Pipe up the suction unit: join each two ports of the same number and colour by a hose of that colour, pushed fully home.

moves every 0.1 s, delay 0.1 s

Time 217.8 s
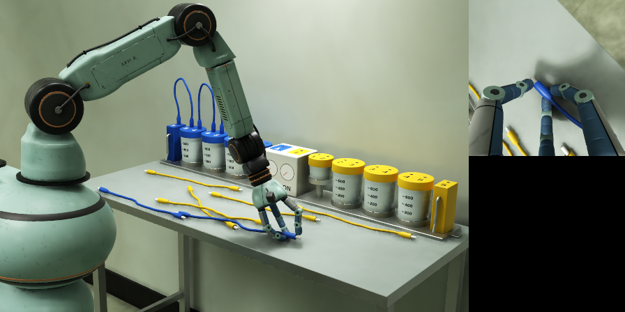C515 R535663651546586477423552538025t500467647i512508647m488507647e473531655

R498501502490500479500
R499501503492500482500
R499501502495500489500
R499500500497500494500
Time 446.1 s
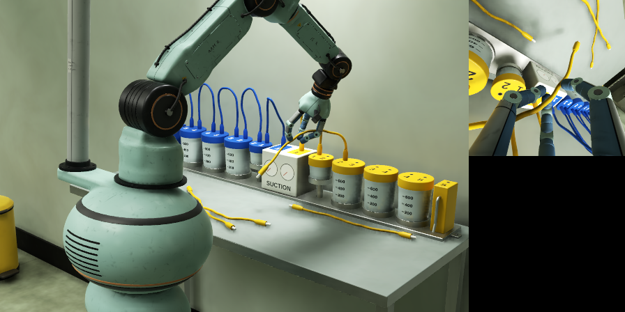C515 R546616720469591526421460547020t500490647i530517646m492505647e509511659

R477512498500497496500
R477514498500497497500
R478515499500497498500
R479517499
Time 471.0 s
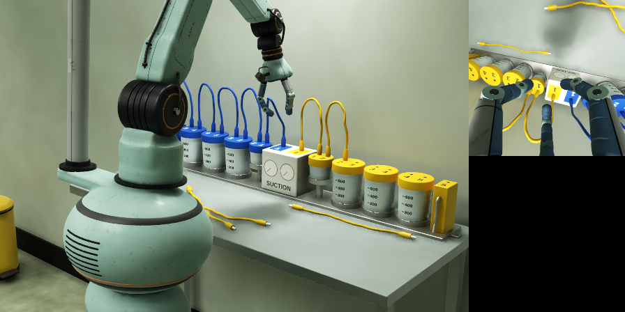C515 R530598719519598498452511587051t500467646i529517647m471517646e480493656

R457531506499492504500
R457531506499492504500
R457532506499492504500
R458531505499492503500
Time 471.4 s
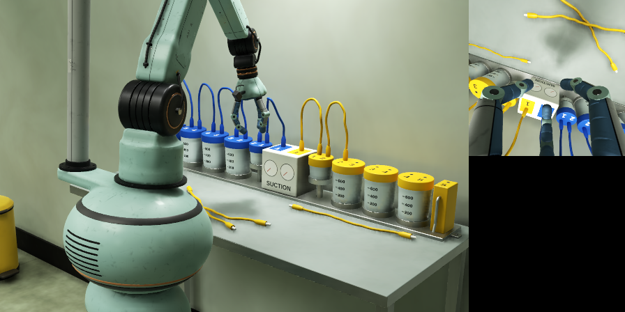C515 R510612722514599498441510580051t500467646i529517647m471517646e476495661

R458530505499492503500
R457531506499492504500
R456532506499492504500
R457532506499491504500
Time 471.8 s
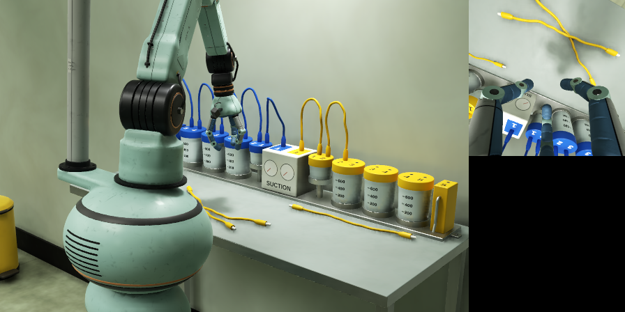C515 R492625725510599498432508572051t500467646i529517647m471517646e472499669

R457532506499491504500
R458531505500492503500
R457531505500492503500
R458529505499493504500
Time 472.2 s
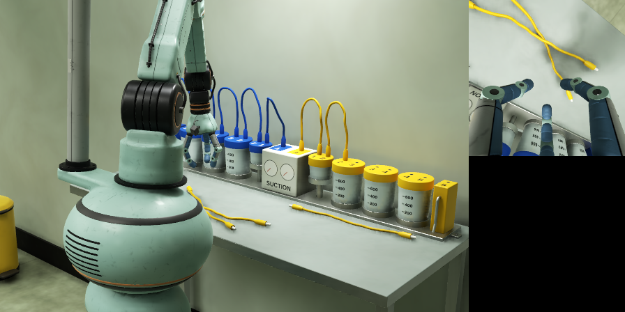C515 R473639728506600498422506563051t500467646i529517647m471517646e466506679

R465525505499494503500
R477518504500495502500
R488509502
hold
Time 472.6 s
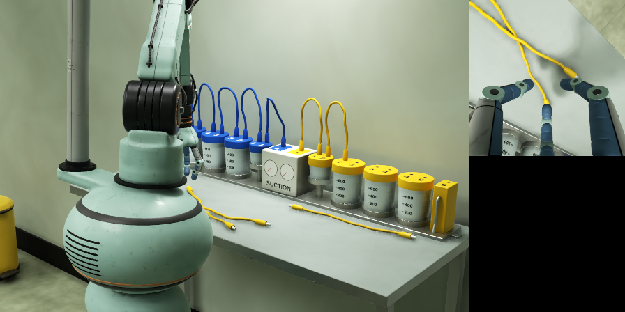C515 R462647730503600497418504557051t500467646i529517647m471517646e461511685

hold
hold
R500500500
B500498500
B500494500
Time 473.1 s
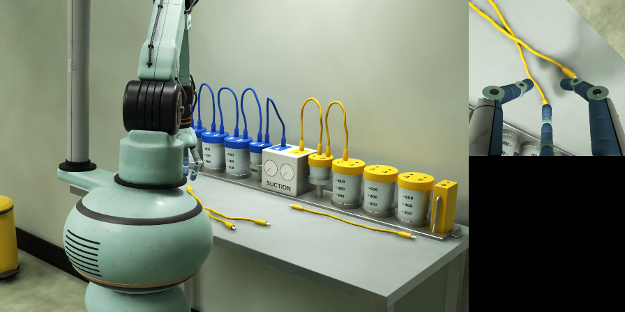C515 R461647729503600497418504557051t500467646i529517647m471517646e461511684

B500490500
B500486500
B500482500
B500478499
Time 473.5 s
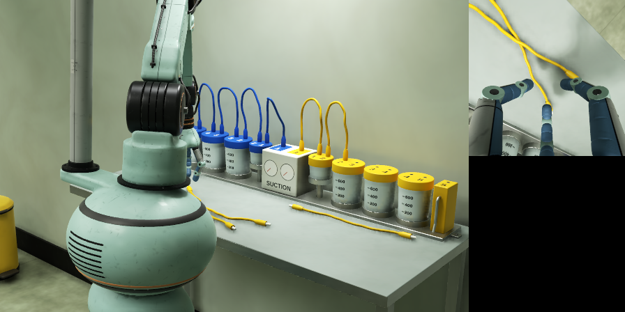C515 R465647726503600497418504557051t500467646i529517647m471517646e465511680

B500475499
B500471500
B501469500
B501466500
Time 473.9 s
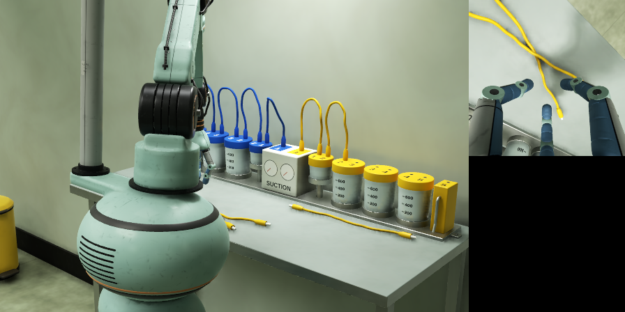C515 R474647719503600497418504557051t500467646i529517647m471517646e475511672

B500465499
B500464499
B500462500
B500461500
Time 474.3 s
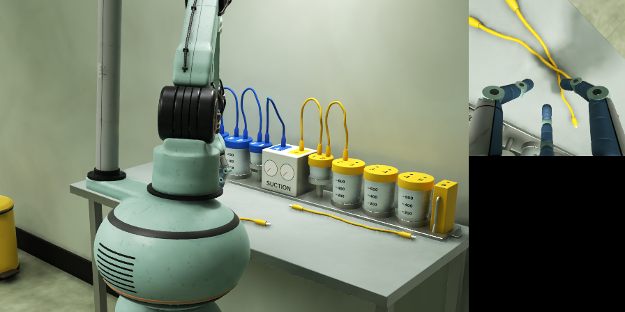C515 R486647708503600497418504558051t500467646i529517647m471517646e487511662

B500462499
B501463499
B501464500
B500465500
